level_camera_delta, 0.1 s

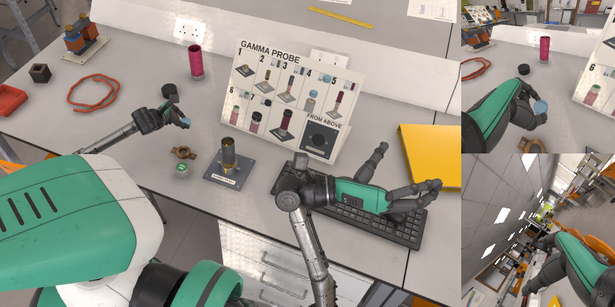R 303 581 432, 83 -17 53, 52 -10 -85, 96, tips 15 -12 123, 21 106 124, 4 106 125, -13 107 122, -28 104 102. L -187 939 901, 54 82 19, 33 0 -94, 16, tips 16 -25 124, 16 -69 125, 7 -45 62, -10 -43 56, -22 -42 51. Base. Camera 1019, -3 78 63, 100 4 0

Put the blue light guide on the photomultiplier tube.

R500500500 L534470469499511499485t501488498i501511497m500500500r500500500l500500500 B500500500
